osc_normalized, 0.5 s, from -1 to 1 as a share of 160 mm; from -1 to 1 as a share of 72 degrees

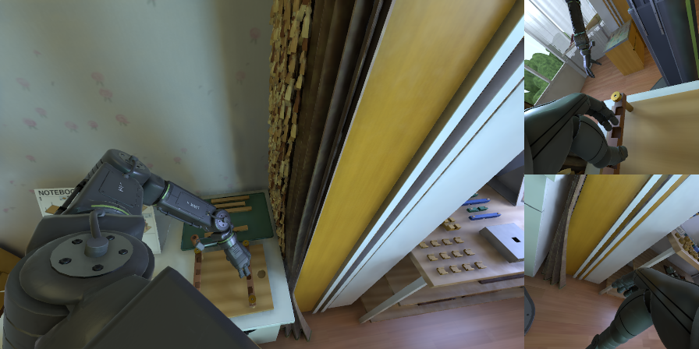R 223 -260 735, -9 -3 -100, 95 29 -10, 81, tips 13 -10 103, 18 89 104, 3 90 105, -11 90 102, -24 88 86. L 297 276 868, 0 0 -100, 16 99 0, 30, tips 12 -18 104, 20 -61 105, 5 -61 105, -8 -34 55, -18 -33 50. Base. Head 35 45. Camera 118 48 1597, 58 41 -70, 58 -81 0

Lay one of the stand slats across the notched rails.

[0.000, 0.000, 0.000, 0.000, 0.000, 0.000, -1.00, 0.000, 0.000, 0.000, 0.000, 0.000, 0.000, 0.000, 0.000, 0.000, 0.000, 0.000, 0.000, 0.000, 0.000, 0.000, 0.172, 0.272, -0.002, -0.001, 0.000, 0.488, 0.25, 0.000, 0.000, 0.000, 0.000, 0.000, 0.000, 0.000, 0.000, 0.000, 0.000, 0.000, 0.000, 0.000, 0.000, 0.000, 0.000, 0.000, 0.000, 0.000, 0.000]
